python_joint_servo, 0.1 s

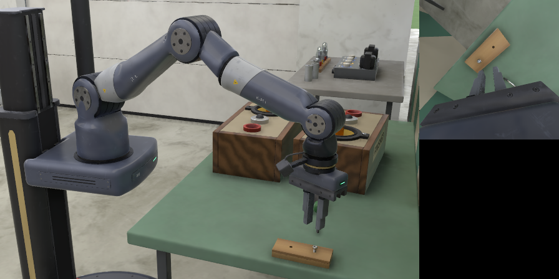R joints 20 67 41 1 73 -78, 654 -216 76, -1 1 -100, -84 54 1, 20. Torso joints 465. Base. Camera 673 -1136 575, -24 91 -33, 97 26 0
arm.servo_j([0.352, 1.165, 0.717, 0.009, 1.270, -1.354])
arm.gripper.move(0.020)
torso.move(0.465)
base.move(0.000, 0.000, 0.000)

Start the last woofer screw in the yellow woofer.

arm.servo_j([0.385, 1.229, 0.650, 0.005, 1.262, -1.464])
